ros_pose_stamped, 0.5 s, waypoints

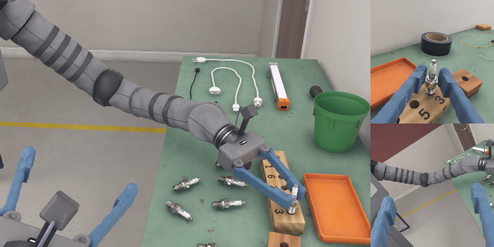R 398 -251 249, 1 100 -7, 94 -4 -35, 124. L 726 -57 70, 66 -72 -20, -74 -67 -6, 19. Camera 567 -644 577, -6 85 -52, 100 7 0
right_pose: {position: {x: 0.3980, y: -0.2508, z: 0.2489}, orientation: {x: -0.603, y: -0.414, z: -0.393, w: 0.558}}
right_gripper: {position: 0.1240}
left_pose: {position: {x: 0.7264, y: -0.0570, z: 0.0705}, orientation: {x: 0.701, y: -0.333, z: 0.585, w: 0.237}}
left_gripper: {position: 0.0192}

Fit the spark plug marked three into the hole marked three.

left_pose: {position: {x: 0.7263, y: -0.0569, z: 0.0540}, orientation: {x: 0.700, y: -0.334, z: 0.585, w: 0.237}}
left_gripper: {position: 0.0001}
